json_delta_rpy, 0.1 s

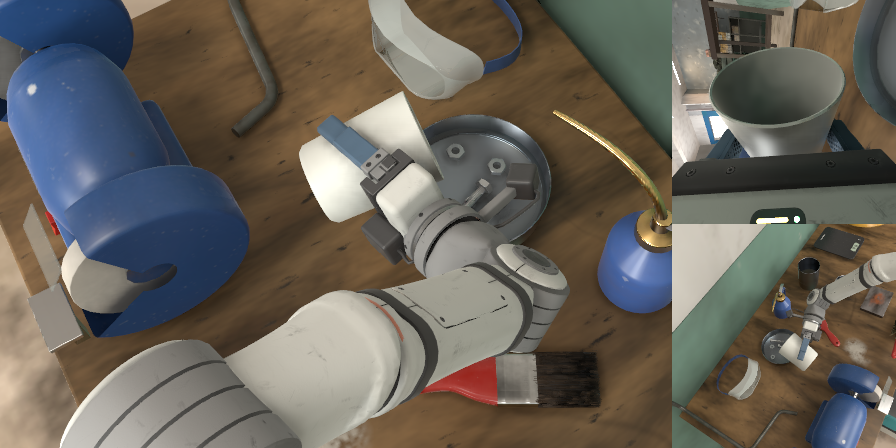R 620 375 115, -17 95 -25, 19 -22 -96, 83. Camera 447 -74 915, 14 44 -89, 88 -47 -9

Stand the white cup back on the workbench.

{"arm": {"position": {"x": -1.5, "y": 2.1, "z": -0.7}, "rotation": {"roll": -0.6, "pitch": -3.6, "yaw": 2.0}, "grip": 0.66}}
